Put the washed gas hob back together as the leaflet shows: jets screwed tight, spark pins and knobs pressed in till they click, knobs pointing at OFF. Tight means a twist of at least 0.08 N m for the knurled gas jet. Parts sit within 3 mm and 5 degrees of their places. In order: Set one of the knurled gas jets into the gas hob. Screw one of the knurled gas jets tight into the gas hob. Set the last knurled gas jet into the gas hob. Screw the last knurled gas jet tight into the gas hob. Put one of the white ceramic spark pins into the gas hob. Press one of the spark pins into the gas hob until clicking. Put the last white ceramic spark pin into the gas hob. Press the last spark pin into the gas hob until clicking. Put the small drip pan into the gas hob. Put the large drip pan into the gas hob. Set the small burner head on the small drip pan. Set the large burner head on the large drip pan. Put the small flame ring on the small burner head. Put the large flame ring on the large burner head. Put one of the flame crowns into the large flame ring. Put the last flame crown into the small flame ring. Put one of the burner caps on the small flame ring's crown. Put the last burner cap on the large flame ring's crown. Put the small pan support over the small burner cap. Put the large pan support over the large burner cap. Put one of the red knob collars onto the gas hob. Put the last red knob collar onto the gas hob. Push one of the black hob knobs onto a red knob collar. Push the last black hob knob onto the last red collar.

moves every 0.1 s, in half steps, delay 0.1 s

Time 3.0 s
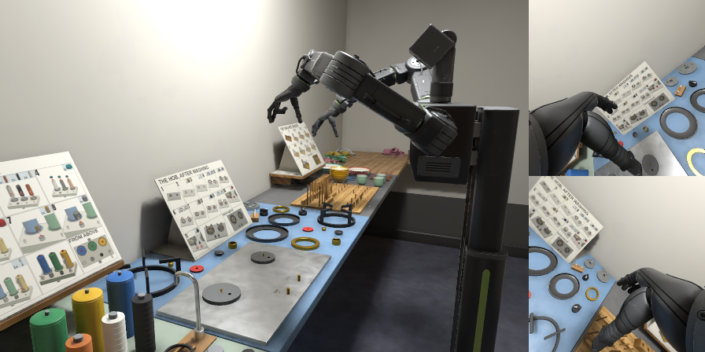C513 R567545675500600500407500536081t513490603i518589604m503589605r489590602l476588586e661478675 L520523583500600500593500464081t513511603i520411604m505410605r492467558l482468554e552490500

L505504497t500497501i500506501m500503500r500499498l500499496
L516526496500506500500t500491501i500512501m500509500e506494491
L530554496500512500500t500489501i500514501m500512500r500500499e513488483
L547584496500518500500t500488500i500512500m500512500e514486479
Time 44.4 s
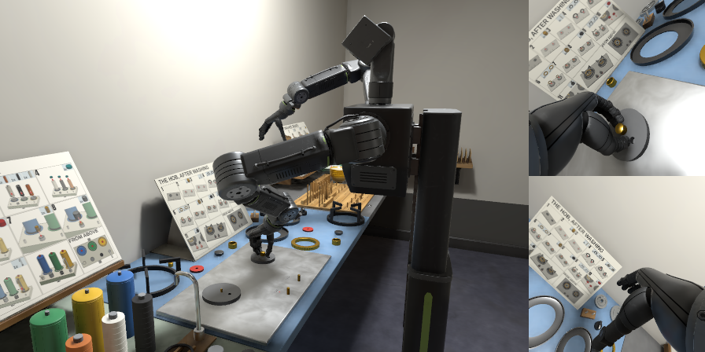C513 R510545641500600500407500536081t513490603i518589604m503589605r489590602l476588586e604478640 L501628555500600500576500435022t512478604i520444605m506444605r492466556l482468550e485548481

Lt500495500i500506500m500505500
L501498498m500505500
Li500506500m500506500
Lt500496500i500506500m500506500
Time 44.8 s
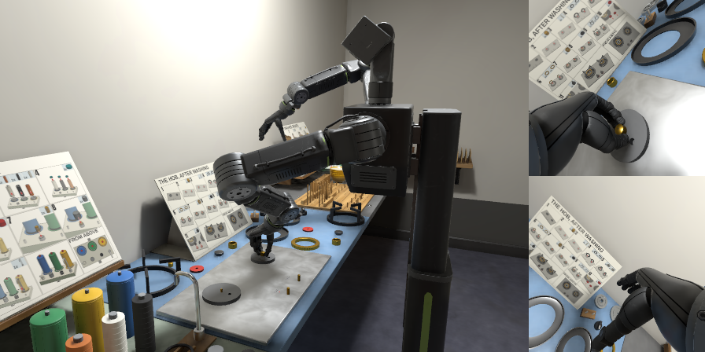C513 R510545641500600500407500536081t513490603i518589604m503589605r489590602l476588586e604478640 L501628555499600500576500435012t512474604i520450606m506449606r492466556l482468550e485548481

Lt500496500i500506499m500501499
Lt500498499i500502499m499503498
Lt501490497i499504498m499506497r500500498l500499499
L503498497500502500500t502486495i498506497m499508497l500500498
L502498499500536500500r500500497
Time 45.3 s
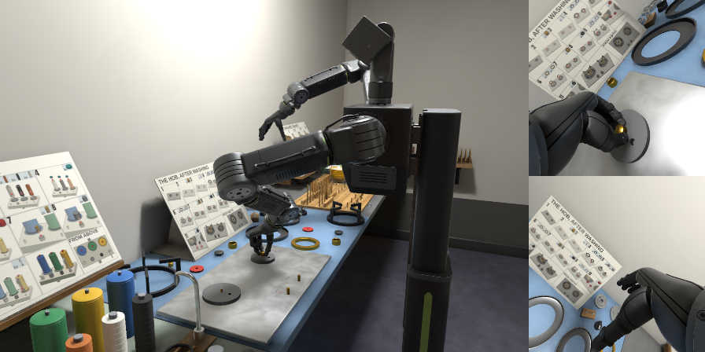C513 R510545641500600500407500536081t513490603i518589604m503589605r489590602l476588586e604478640 L501628555499600500576500434009t513472604i520452605m505450605r492466554l482467549e485548481

L501500498500580500500i499507498m500508497l501500498
L501498498500614500500t501487496r500500498l501499498
L501498496500628500500t500485495i499508498m500508497r500500498
L501498498501632498500t499483494i498508497m500509496r500500498l500500498
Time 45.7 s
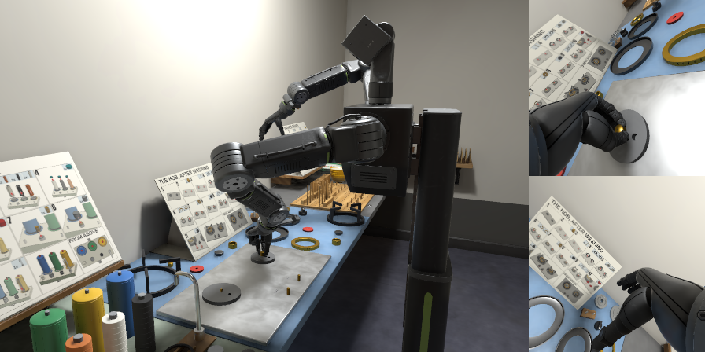C513 R510545641500600500407500536081t513490603i518589604m503589605r489590602l476588586e604478640 L501628555499600500537500407007t514472604i520453605m505451605r492466552l483467547e484542478

L500498500501632498500t499482493r500500498l500500498
L500496500501624498500r500500498e501422598
L501496498500614500500i499506497r500500498l500500498
L499498496498610501500e507488564
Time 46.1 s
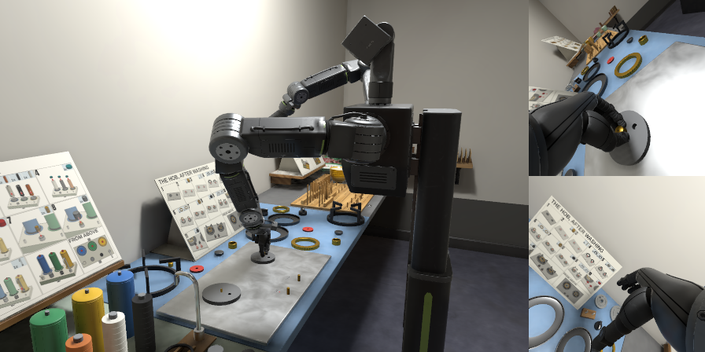C513 R510545640500600500407500536081t513490603i518589604m503589605r489590602l476588586e604478640 L501628555500600502453502412007t515473604i520455605m506453605r492467549l482467544e483525491

Re498502501 L501498498498616501500e507520550
Re498500501 L500498500498624501500t498481492i498505498r499499499l500499499e507546541
L500498500498630501500e510566540
L500498500497618503500e512568539
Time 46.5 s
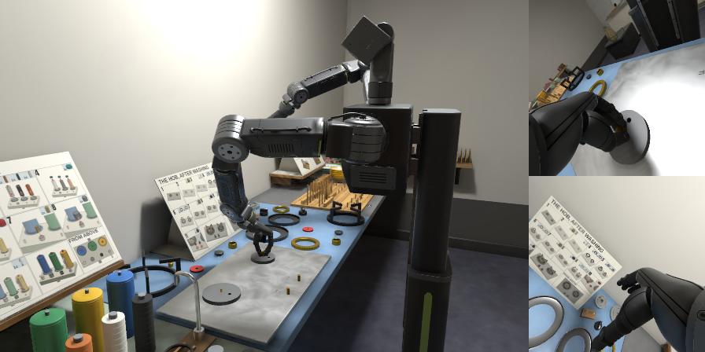C513 R510545640500600500407500536081t513490603i518589604m503589605r489590602l476588586e604478640 L501628555500600501405501467007t515473604i520455605m506452605r492466548l482466543e484531499

L500498500498578501500
Lt497482493r500499499l500499500
L502498501499510502500
hold
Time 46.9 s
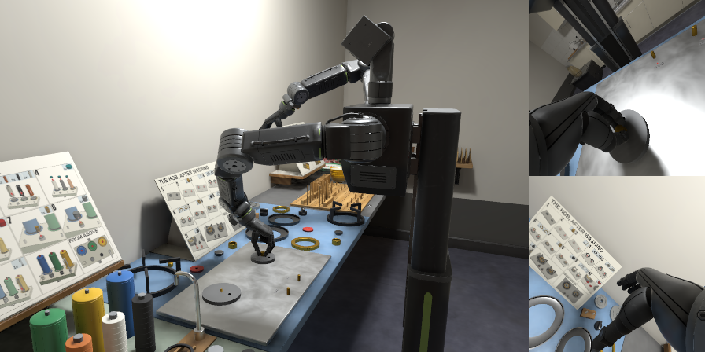C513 R510545641500600500407500536081t513490603i518589604m503589605r489590602l476588586e604478640 L501628554500600500400500501007t514472604i520454605m506451605r491465547l482465543e485536502

hold
L501498502500498500500t498488496i499504498m499506497r500499500e500510492
Lt500497499i500501499m500502499r500499500e500514492
L502498501502494501500t500501500i500499500m500499500r500501500
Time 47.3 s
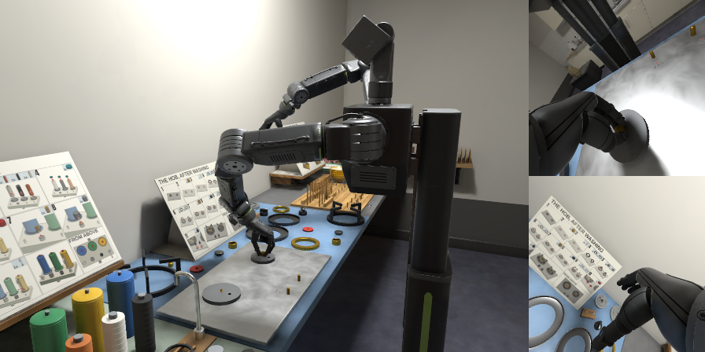C513 R510545641500600500407500536081t513490603i518589604m503589605r489590602l476588586e604478640 L501628554500600500400500501008t514472604i520453605m506451605r492464547l482465543e485537501

L502498501502486501500t500501500i500499500m500499500r500501500e497510481
L502498501502450501500t500502500i500498500m500498500
L502500501500410500500t500502500i500498500m500497500
L501498498500382500500t499505500i500493500m500493500r500500502l500500501
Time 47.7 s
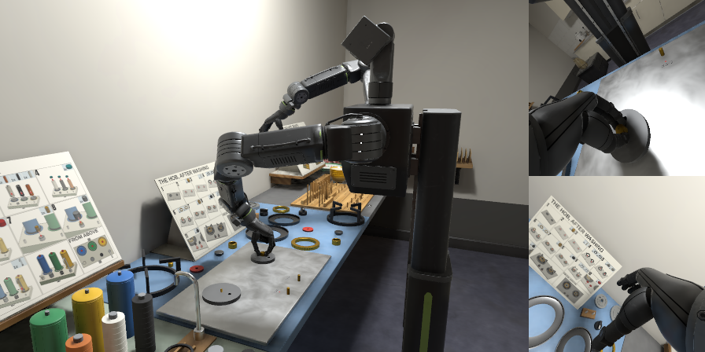C513 R510545641500600500407500536081t513490603i518589604m503589605r489590602l476588586e604478640 L501628555499600500403499474013t515475604i521451605m506449606r492465547l482465543e484537495

L501498496502372501500t498505500i499493500m500495500l500502504
L503496497502370499500t498503500r500501505l500501503
L504496499505374497500t499499500r500501503l501502504
L502496501505396497500l500500503e501440527
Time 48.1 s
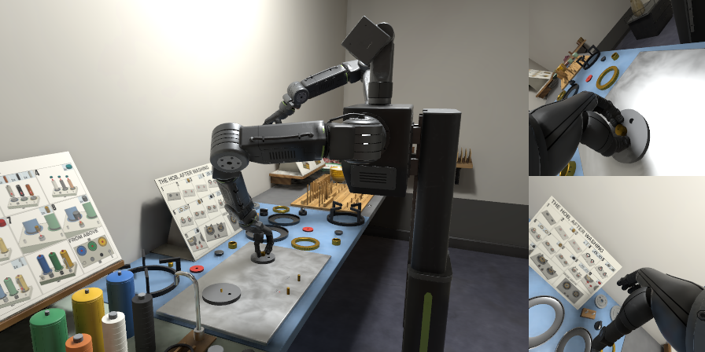C513 R510545641500600500407500536081t513490603i518589604m503589605r489590602l476588586e604478640 L501628555500600500450500414023t513479604i520444605m506444606r492466552l482466546e482528488

L501498498502422501500r500500502e502472517
L497500495498440501500l500500501
L498502491498448501500l500500501
L500500494500444500500r500500502
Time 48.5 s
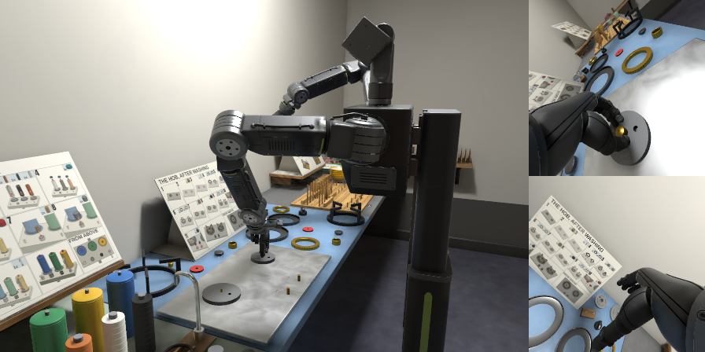C513 R510545641500600500407500536081t513490603i518589604m503589605r489590602l476588586e604478640 L501628555500600500487500401022t513478604i520444605m506444606r492466553l482467549e483525490

L502498499502422501500l501500501e498544468
L504498501502398501500e503592443
L502500499500380500500r500500501e515634438
L500502492498380499500
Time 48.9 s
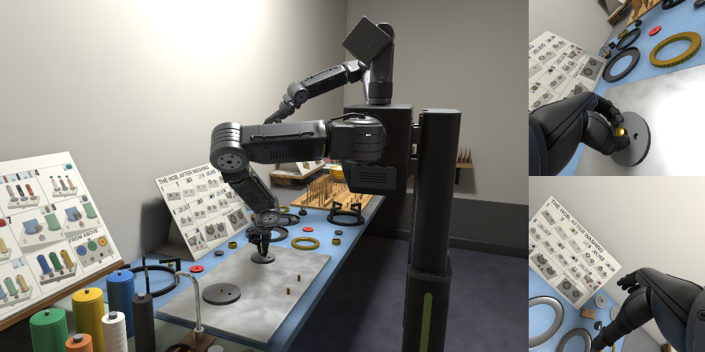C513 R510545641500600500407500536081t513490603i518589604m503589605r489590602l476588586e604478640 L501627556500600501546501411021t513478604i520444605m506444606r492466555l482467550e483538482

L500502492500414500500
L501500496
L502500501501486502500
Lt500498500i500502500m500504499
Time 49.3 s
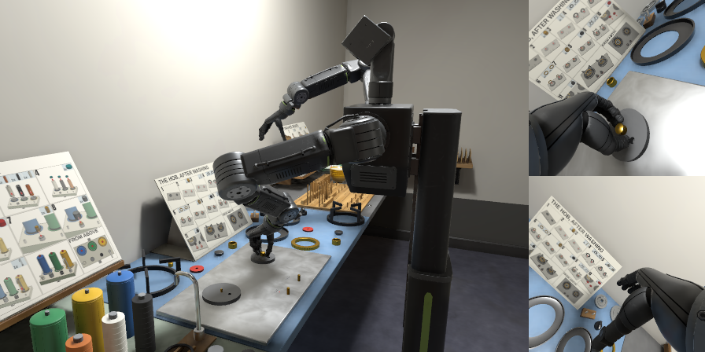C513 R510545641500600500407500536081t513490603i518589604m503589605r489590602l476588586e604478640 L501628555500600500576500435021t513477604i520444605m506444606r492466555l482467550e485548481

Lt500496500i500504500m500506499
L501498498m500505500
Lt500496500i500504500m499504500
Lt500497500i500504500m499500500
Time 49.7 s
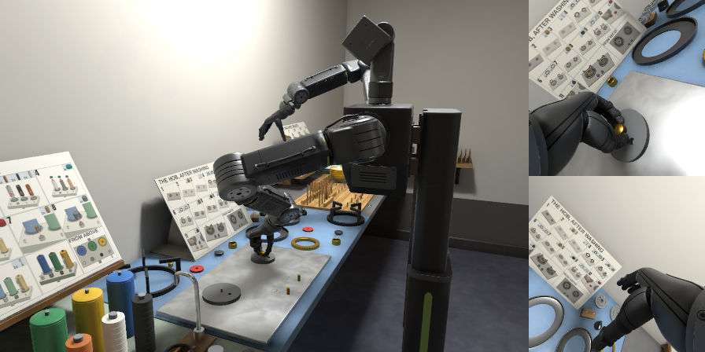C513 R510545641500600500407500536081t513490603i518589604m503589605r489590602l476588586e604478640 L501628555499600500576501435013t513474604i520448605m506449605r492466555l482467550e485549481

Lt500496500i500504500
L501498498500508500500t500501500i500504500m500499500
L501500498500546500500t500498500i500501500m500501500
L501500498500588500500t500491497i499503498m500504498r500500499l500500499e492456462
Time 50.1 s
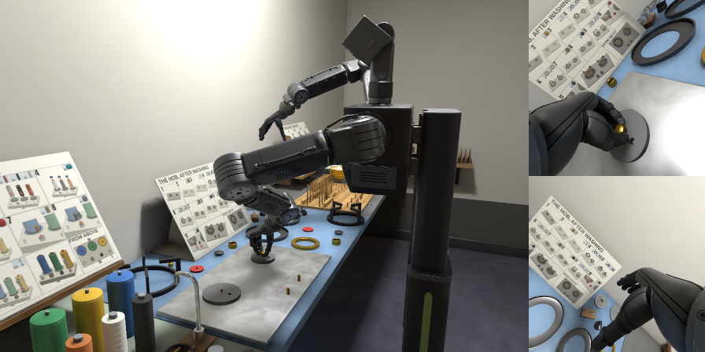C513 R510545641500600500407500536081t513490603i518589604m503589605r489590602l476588586e604478640 L501628555499600500571500429012t513474605i520450606m505448605r492466555l482467550e485547480

L501500498500620500500t501484494i499506497m500507497r500500497l500500498
L501498498500630500500t501480492i499508497m500508496e483402516
L500496500500632500500t501482493m500508497l500500498
L499496502500632500500i499506498r500500498l500500498
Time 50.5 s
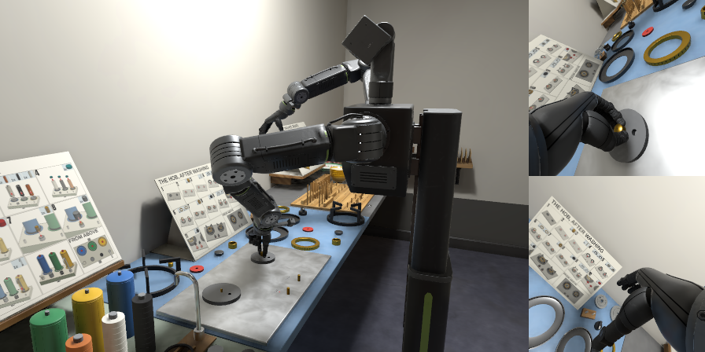C513 R510545640500600500407500536081t513490603i518589604m503589605r489590602l476588586e604478640 L501628555499600500503500400007t514471604i520453604m505450604r492467553l482467548e483533481

L501494502501626498500r500500498e502430592
L500496500498622499500t500482493m500506497r500500498l501499498
L503498497496622501500i499504498m500503498r500500498e507502564
Re496498501 L502498499498626501500t497480492r500500498l500499498e508532548
